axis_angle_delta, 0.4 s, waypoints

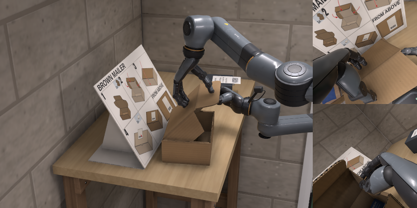R 596 -200 131, 95 31 -4, 31 -94 14, 0, tips 17 40 123, 24 57 124, 6 55 125, -13 51 121. L 615 -86 196, -48 5 -87, -87 8 49, 72, tips 16 -3 124, 28 -91 125, 6 -91 125, -17 -91 121. Base. Camera 598 1235 773, 10 -90 -42, -99 -10 -2

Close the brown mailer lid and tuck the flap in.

right position: 0.0 0.0 0.0; rotation: 0.64 0.07 -0.77 0.3; thumb: 0.2 1.4 -0.5; index: -0.1 -0.5 -0.2; middle: 0.0 -0.6 -0.3; ring: 0.0 -0.2 -0.1
left position: -0.4 0.0 -0.9; rotation: -0.08 -0.96 0.26 6.8; gripper: 7.3; thumb: 0.0 0.1 0.0; index: 0.0 -0.1 0.0; middle: 0.0 0.1 0.0; ring: 0.0 0.0 0.0
base: 0.0 0.0 0.0
